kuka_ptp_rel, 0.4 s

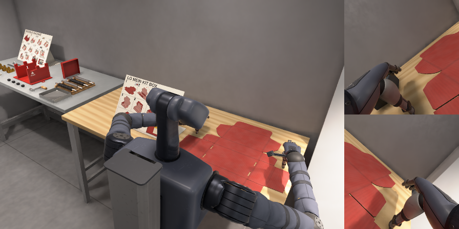R joints 46 42 -40 83 40 -35 17, 727 -268 841, 48 12 -87, 84 21 50, 96, tips 14 -11 123, 21 106 124, 4 106 125, -13 107 122, -28 104 102. L joints 71 43 -81 86 18 -40 68, 736 207 855, 50 -5 -87, -86 9 -50, 96, tips 15 12 123, 21 -106 124, 4 -106 125, -13 -107 122, -28 -104 102. Torso joints 580. Base. Camera -516 -364 1696, 74 46 -50, 54 -84 2

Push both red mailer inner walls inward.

R: PTP_REL {A1 0.11, A2 -0.15, A3 -0.08, A4 -0.24, A5 0.01, A6 0.01, A7 -0.09}
R: SET_thumb({thumb_x -0.4, thumb_y -0.6, thumb_z -1.0})
L: PTP_REL {A1 -2.24, A2 -0.81, A3 0.49, A4 -1.67, A5 -2.54, A6 1.42, A7 1.20}
